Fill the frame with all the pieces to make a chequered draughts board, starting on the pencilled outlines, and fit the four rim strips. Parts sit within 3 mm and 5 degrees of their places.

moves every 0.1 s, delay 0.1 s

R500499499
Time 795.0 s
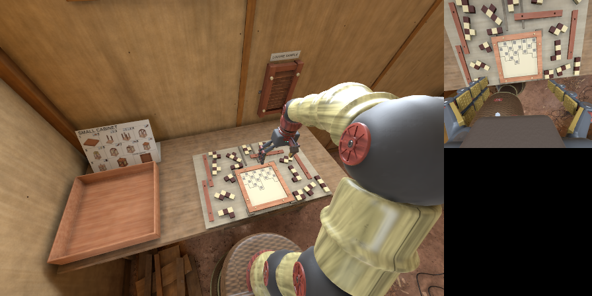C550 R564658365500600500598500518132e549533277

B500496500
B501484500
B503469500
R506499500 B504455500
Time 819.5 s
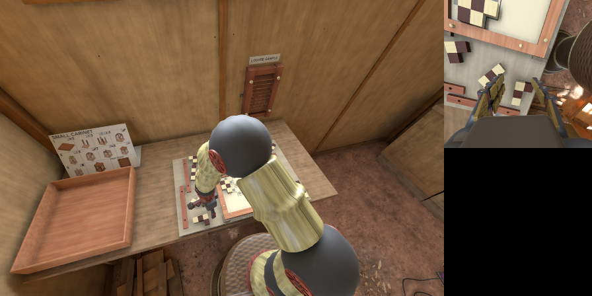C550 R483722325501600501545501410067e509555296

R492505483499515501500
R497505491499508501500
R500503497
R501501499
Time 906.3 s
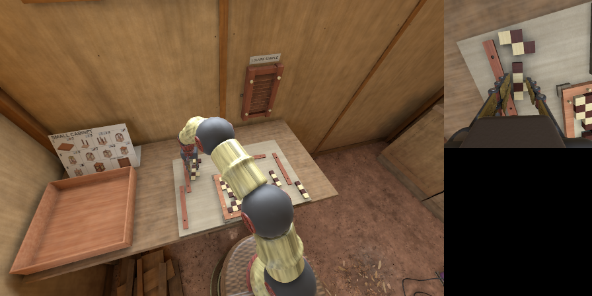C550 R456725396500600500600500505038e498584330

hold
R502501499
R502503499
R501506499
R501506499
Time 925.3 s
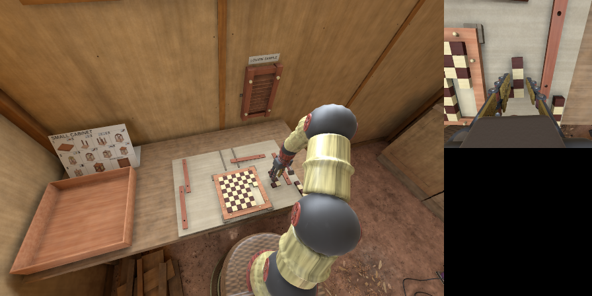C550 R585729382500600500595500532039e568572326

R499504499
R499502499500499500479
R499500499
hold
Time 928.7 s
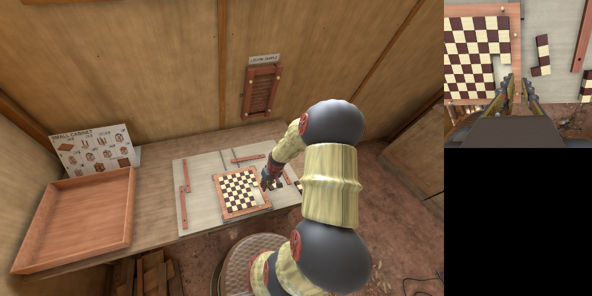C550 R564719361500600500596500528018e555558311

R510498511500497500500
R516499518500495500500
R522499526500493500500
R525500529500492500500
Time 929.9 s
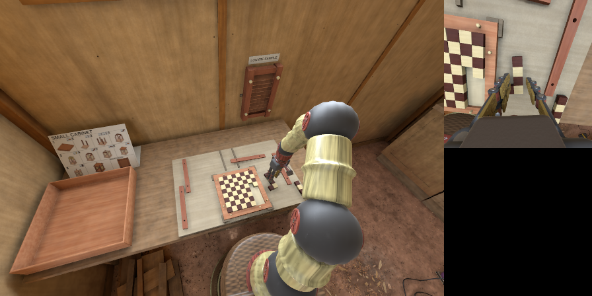C550 R579723378500600500590500543039e564567322

hold
R499501499
R499505499
R499509498
R500512498
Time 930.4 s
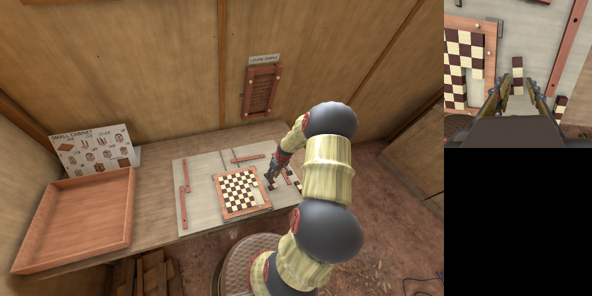C550 R579725378500600500590500543039e564568323

R500512499
R500510499
R499506499
R499503499501500499479
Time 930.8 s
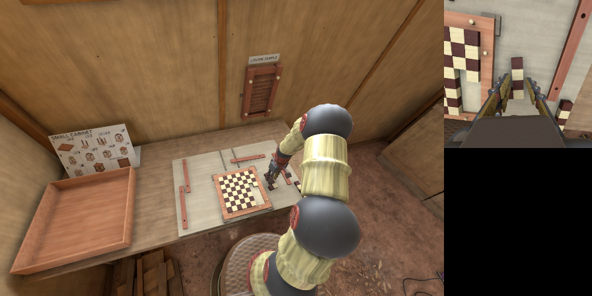C550 R579731378500600500590500543039e565571325

R499500500
R499499499
hold
hold
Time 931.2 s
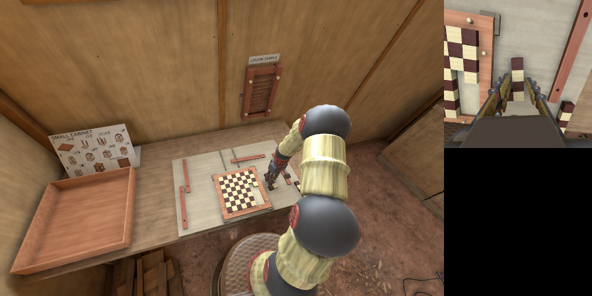C550 R579731378501600500590499543038e565572326

hold
hold
hold
hold
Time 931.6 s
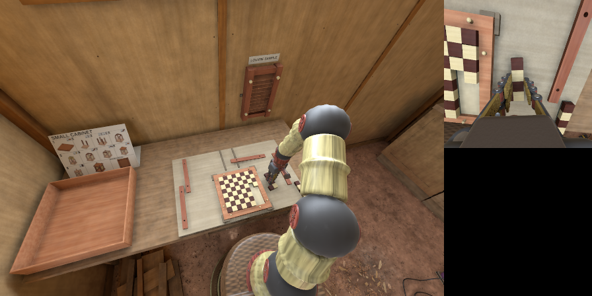C550 R579731378501600500590499543027e564572326

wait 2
R500496499
R500492499
R499485499
R498478497
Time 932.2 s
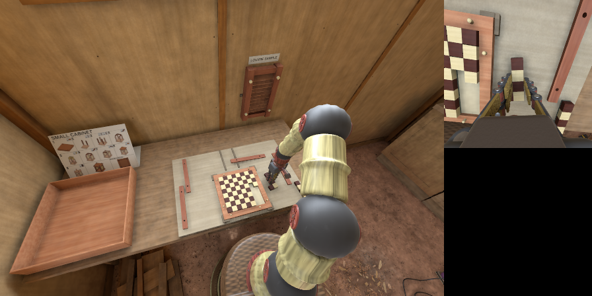C550 R579730378501600501590499543027e564570324

R494474493500501500500
R489475486500503500500
R480482477499505500500
R473490468499507501500
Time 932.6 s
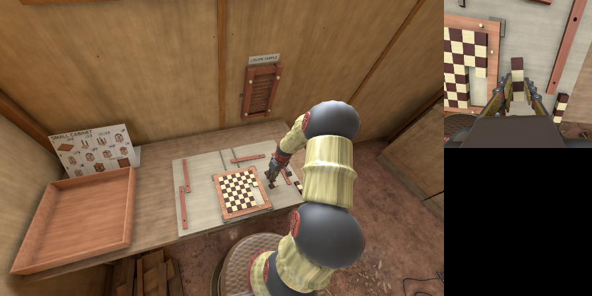C550 R576720375501600501591499541027e560562317

R468496462500508501500
R466499460500508500500
R470503464499507500500
R476506472499506501500
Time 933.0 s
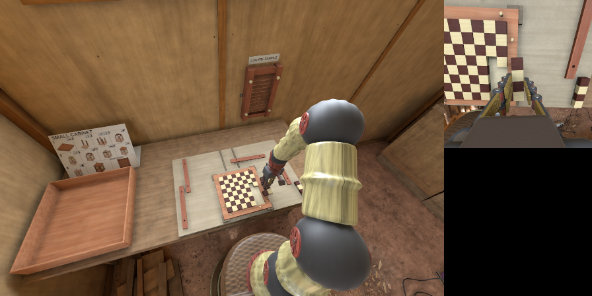C550 R563719360501600501595498530027e554557310

R486508483
R493508491500502501500
R498505496
R500502498
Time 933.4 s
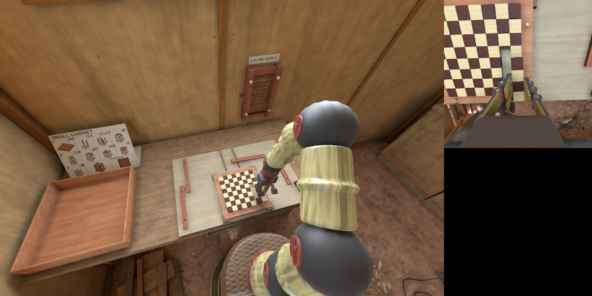C550 R558723354500600500597500526027e552558311

hold
hold
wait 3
R501499499
hold
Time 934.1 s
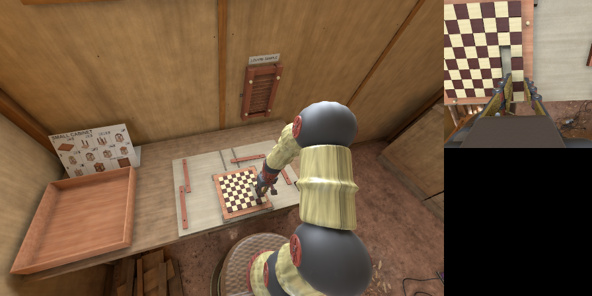C550 R558723354500600500597500526027e552559311

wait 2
R500499499
R500501499
R500503499
R500504499
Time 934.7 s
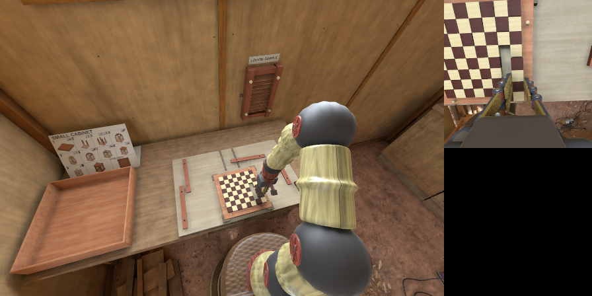C550 R558725354500600500597500526027e553559312

R500503500
R499503501
R499504501
R499504500
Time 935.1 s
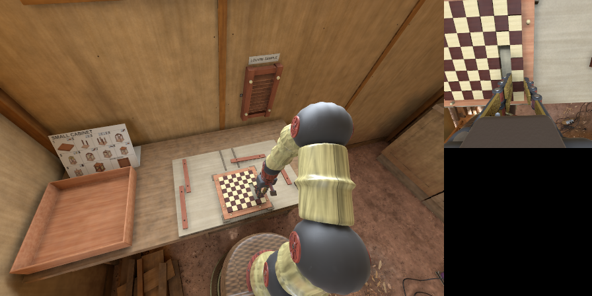C550 R557727354500600500597500526027e553561313

R500504499
R500504498
R501503498
R501502499
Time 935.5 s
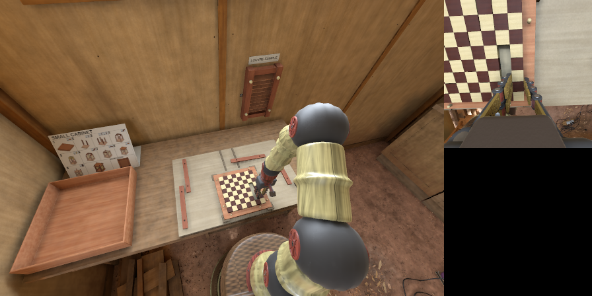C550 R557729354500600500597500526027e553562315

R500501499
R500500499
hold
hold
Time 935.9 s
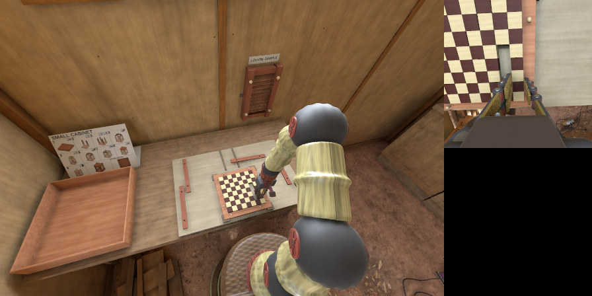C550 R558729354500600500597500526027e553563315

R500500499500500500510
R500500499500500500507
hold
hold
hold
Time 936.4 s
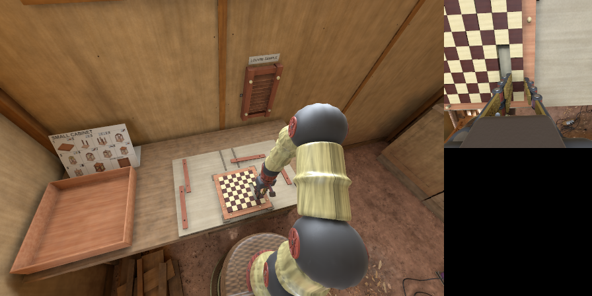C550 R558730354500600500597500526032e553563316

hold
R500496499
R500494499
R501488499
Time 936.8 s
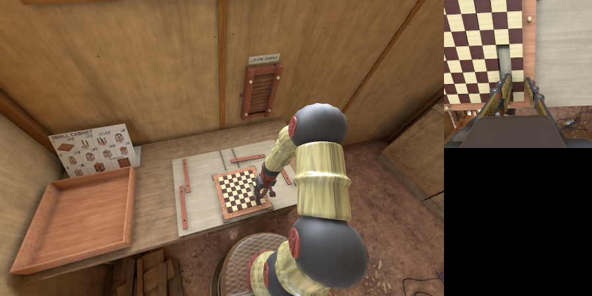C550 R557729354500600500597500526034e553562315

R504482499
R511480501
R521485502
R534492505500499500505
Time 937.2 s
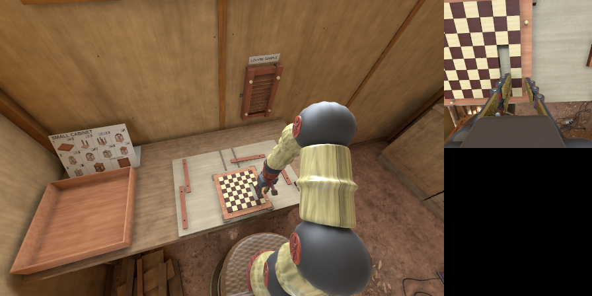C550 R561723355500600501597500526034e555558311

R547497507
R557498508
R561498508
R563499508
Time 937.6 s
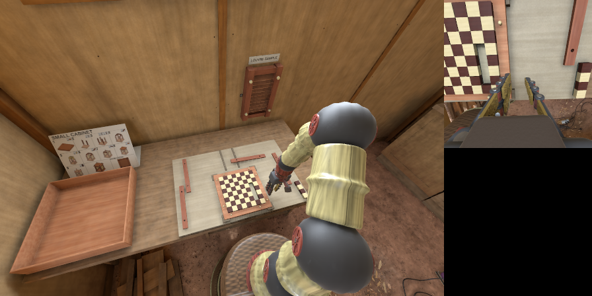C550 R580722357499600500596500527037e567560311

R563499508
R561499508500499498500
R559499508
R551501507
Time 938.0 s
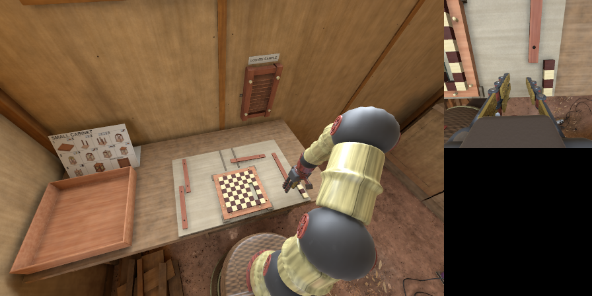C550 R605722361499600500596500527039e580564312

R541503506
R527505503
R514505501
R505504500
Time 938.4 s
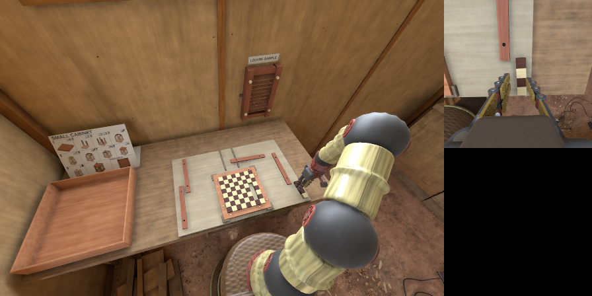C550 R621724363500600500596500527039e586569314

hold
hold
hold
R500499499
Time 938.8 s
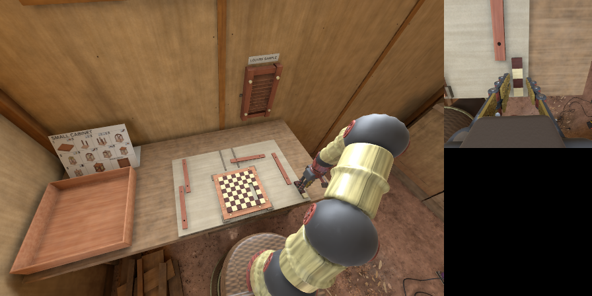C550 R622725363501600500596499527039e587569314

hold
R499501499
R499502499
R499505499
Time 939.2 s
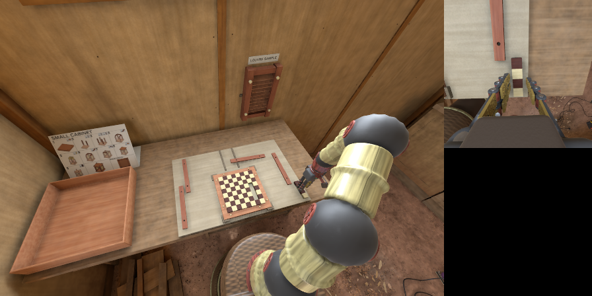C550 R622726363501600500596499527039e587570315

R499506499
R499507499
R499506499
R499504499
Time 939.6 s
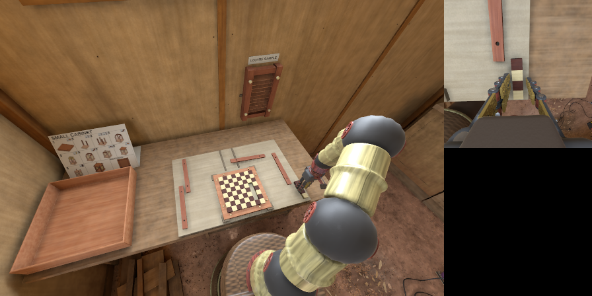C550 R622730363501600500596499527039e588572316

R499502498500500500479
hold
hold
hold
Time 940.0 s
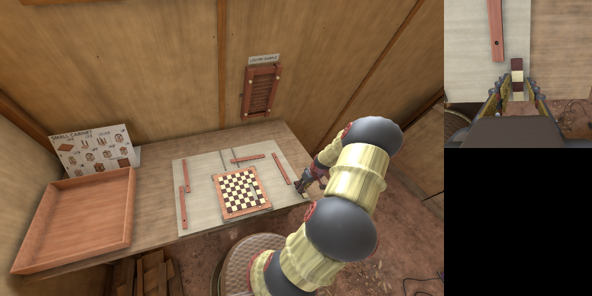C550 R622731363501600500596499527032e588573316

hold
hold
hold
hold
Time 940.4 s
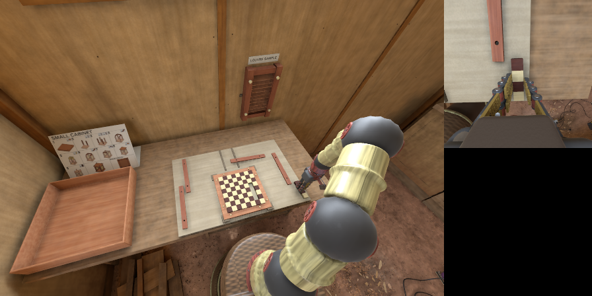C550 R622731363501600500596499527027e588573316

hold
R499496499
R499493499
R499485499
R498478499
R492473499
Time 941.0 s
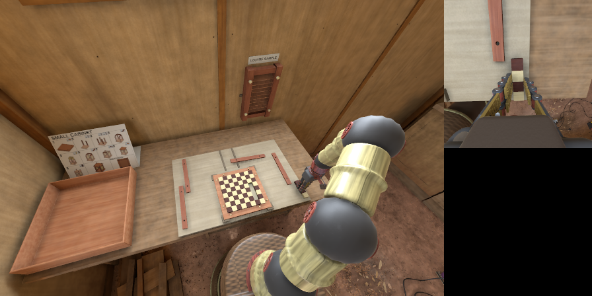C550 R621727363501600500596499527027e587569314

R484474498
R470482497
R458489497
R446495496
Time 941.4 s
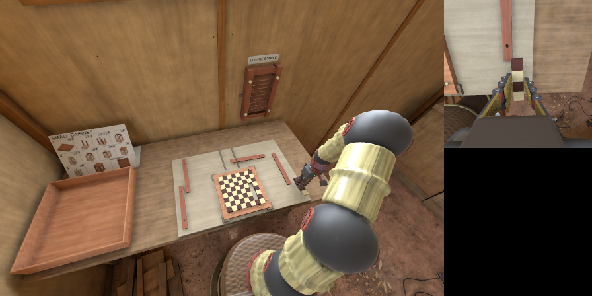C550 R613719363501600500596499527027e579563311

R439497496500500501500
R436499495
R435499495500501501500
R435499495
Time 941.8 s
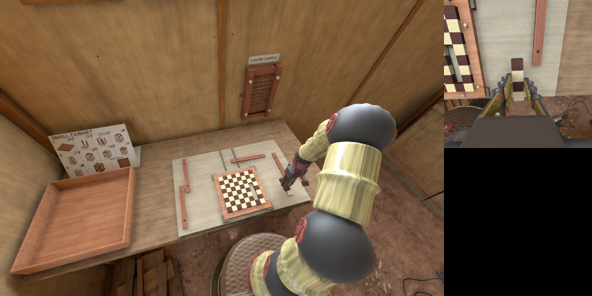C550 R589718362502600500596498527027e566559311

R435499495
R438500495
R441501495500501502500
R451503496
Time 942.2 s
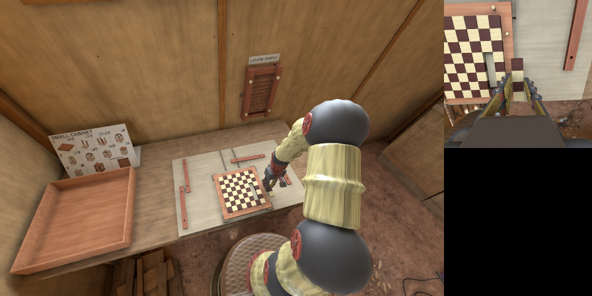C550 R563718360502600500596498526027e553557311

R463506498
R479508498
R490508499
R497504500
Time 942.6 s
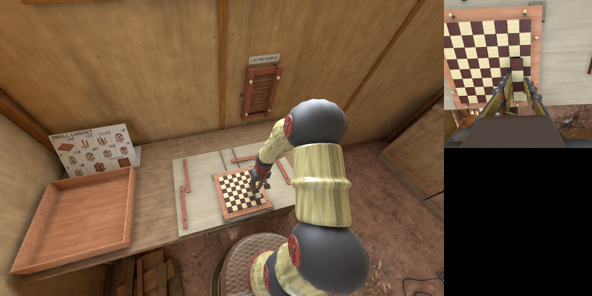C550 R550721359501600500597499526027e548559313

R500502500
hold
hold
hold
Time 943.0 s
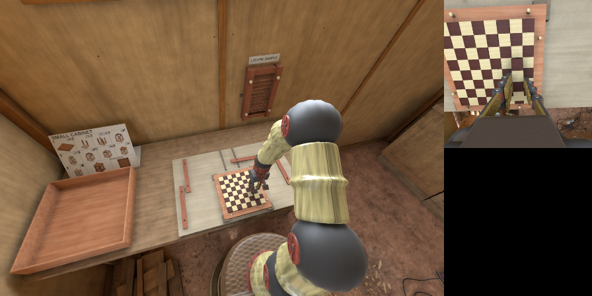C550 R549723360500600500597500526027e547559313

hold
R501500499
R501501499
R501503499
R500503499
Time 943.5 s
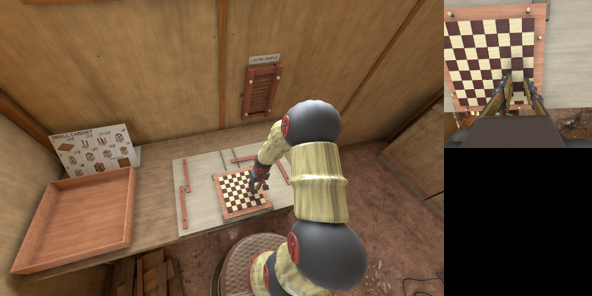C550 R549724360500600500597500526027e547560314

R500504499
R500504499
R500504499
R500504499501500500500
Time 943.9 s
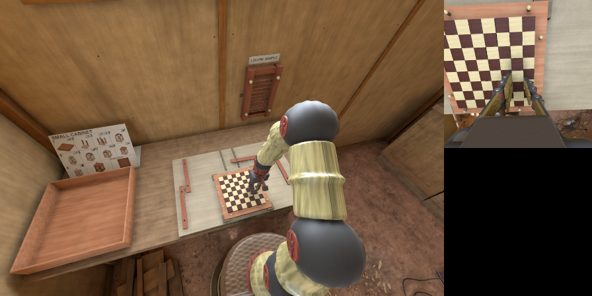C550 R549726360500600500597500526027e547562315

R500503499
hold
hold
R500498499500500500510
R500498499500500500507
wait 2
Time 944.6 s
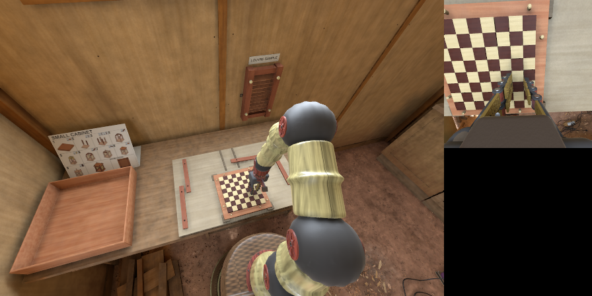C550 R549727360500600501597500526027e547562316

R501499499
hold
hold
R500497499
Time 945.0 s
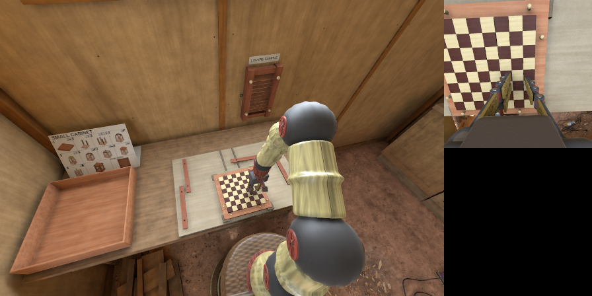C550 R549727360500600501597500526034e547562316

R500495499
R502491500
R504486502
R511486508
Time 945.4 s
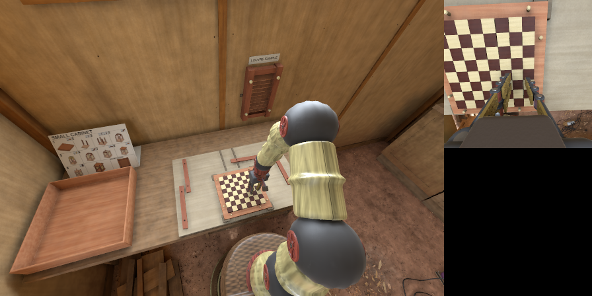C550 R549724360500600501597500526034e548560314

R519490515500500500505
R530495525
R540497534500501500500
R547499538
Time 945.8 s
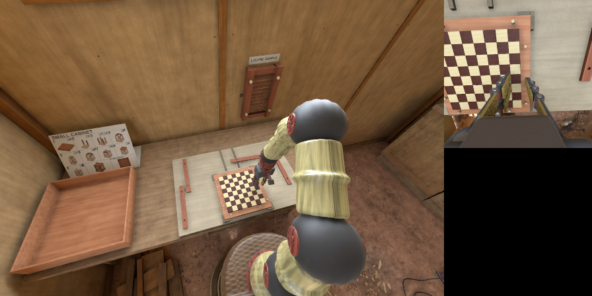C550 R561722370500600500597500525034e554562318

R550498540500501500500
R551498540500501499500
R551498541501501499500
R549499540501501499500
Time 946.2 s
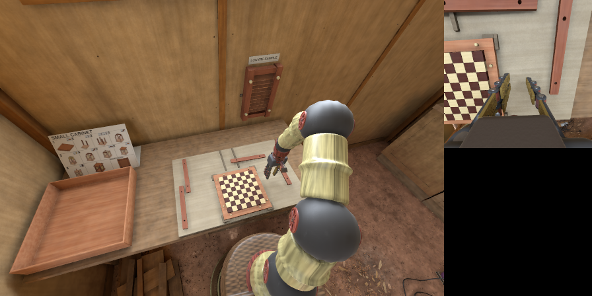C550 R581722386499600500597501524039e565569325

R547499538
R540501533
R531503526501501499500
R518505516
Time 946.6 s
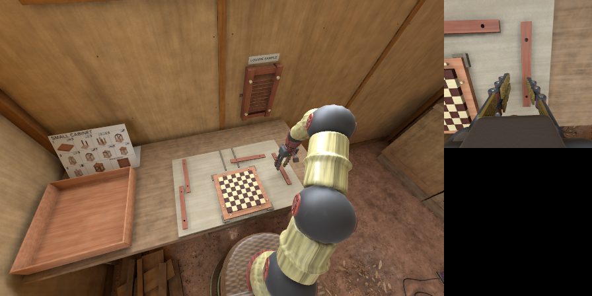C550 R598723400499600500597501523039e573577332

R509505507
R502504501
R500501500
hold
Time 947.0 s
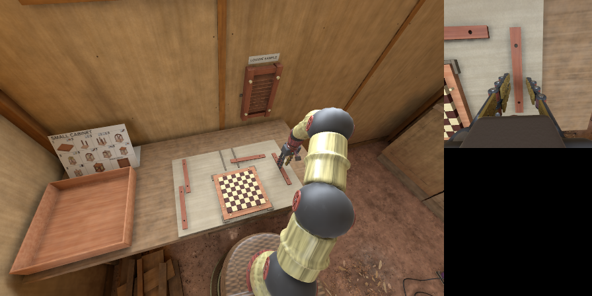C550 R601725403500600500597500522039e575580334

hold
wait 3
R498498498
hold
hold
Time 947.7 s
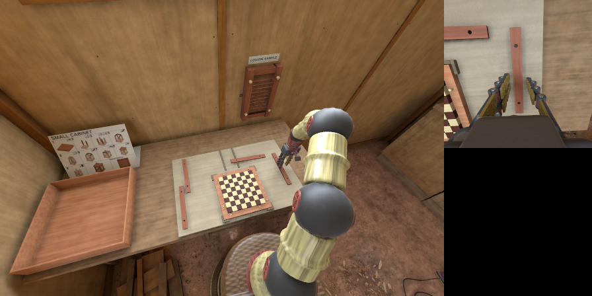C550 R601726402500600500597500522039e575580333

hold
R499500499
R499503499
R499508499
R499510499
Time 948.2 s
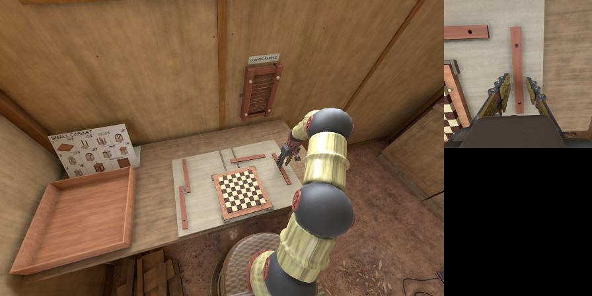C550 R601727403500600500597500522039e575581334

R499510499
R499508499
R499506498
R500503498500500500479
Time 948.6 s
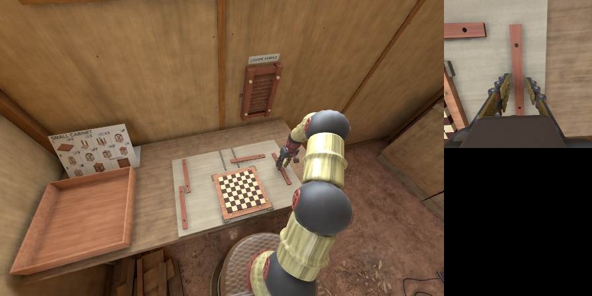C550 R600732402500600500597500522039e576584336

R500500499
hold
hold
hold
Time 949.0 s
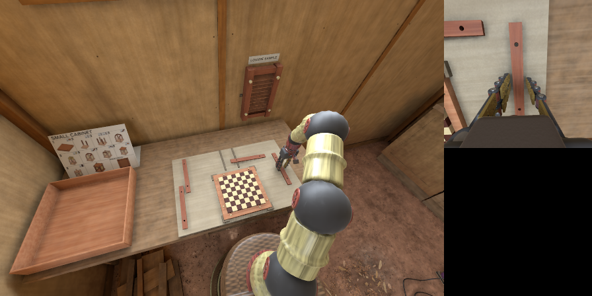C550 R601733402500600500597500522039e576585336

hold
hold
hold
hold
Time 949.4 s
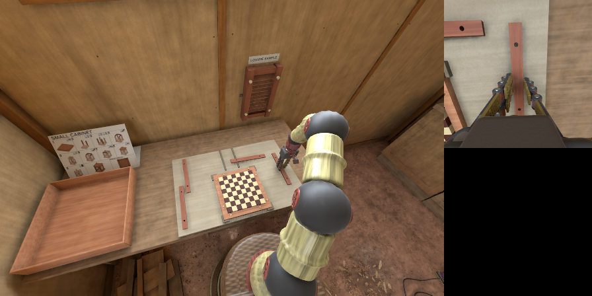C550 R601732402500600500597500522027e576585336

hold
hold
R499496499
R499492499
R499484499
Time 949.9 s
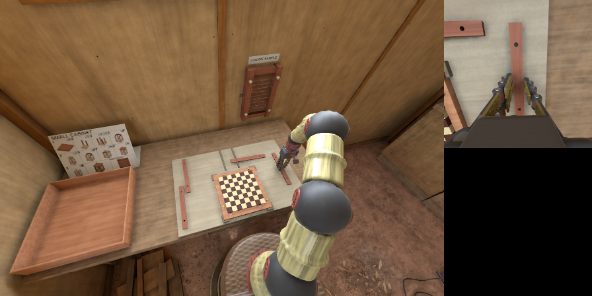C550 R600732402500600500597500522026e576584336

R498478498
R495474494
R489475489
R480481481500499500500
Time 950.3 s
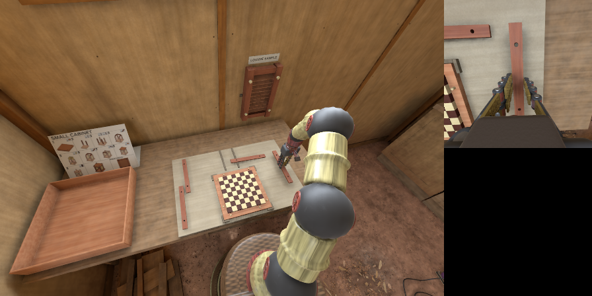C550 R599722401500600501597500522026e573577331

R472489473
R465495466
R460497462499499500500
R457499460
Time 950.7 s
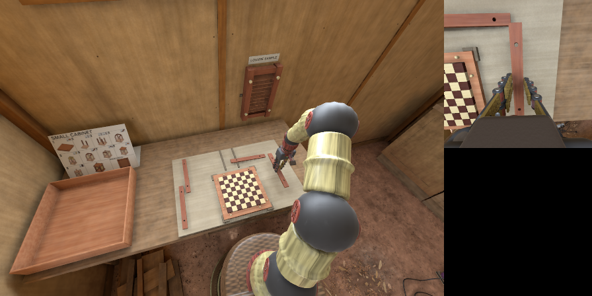C550 R585720388501600501597499524026e566568324

R457499460
R459499461500499501500
R462500463
R468503469499499501500
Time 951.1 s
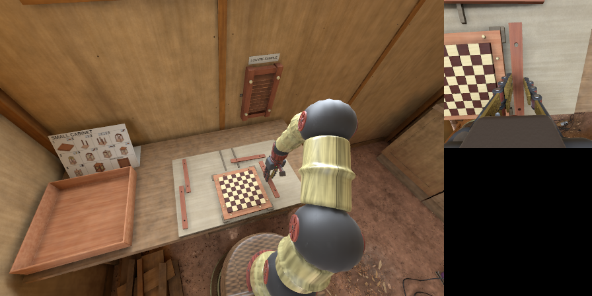C550 R569720373501600501597499525026e558562317

R476506477499499500500
R486508487
R493508493
R498504497
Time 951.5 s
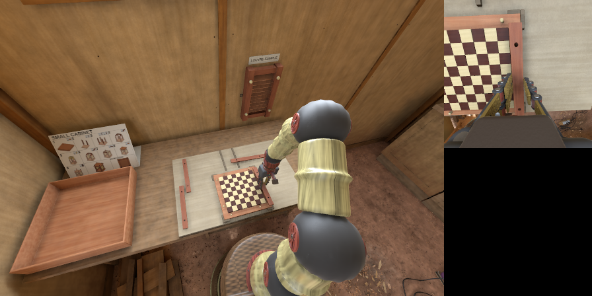C550 R562724367501600500597499526026e554562317

R500502498
R500499499
hold
hold
hold
